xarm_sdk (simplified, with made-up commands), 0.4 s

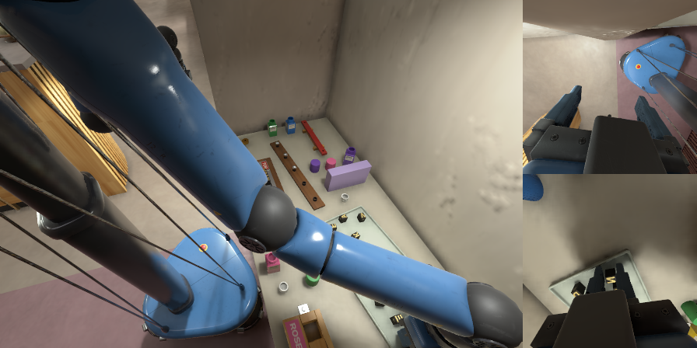R 355 -640 31, 0 0 -100, -88 47 0, 23. L 300 329 143, 1 1 -100, -56 -83 -1, 94. Base. Camera 91 -536 629, 34 57 -75, 82 -57 -6
right.set_servo_cartesian([354.8, -640.0, 30.5, 179.8, 0.2, -118.1])
right.set_gripper_position(206)
left.set_servo_cartesian([299.5, 329.1, 142.6, -179.4, -0.4, -34.3])
left.set_gripper_position(850)
base.move(0.0, 0.0, 0.0)

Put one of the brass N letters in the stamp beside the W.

right.set_servo_cartesian([355.0, -639.6, 30.2, 179.9, 0.1, -118.1])
right.set_gripper_position(0)
left.set_servo_cartesian([299.8, 329.2, 142.6, -179.4, -0.4, -34.3])
base.move(-0.1, 0.0, 0.0)
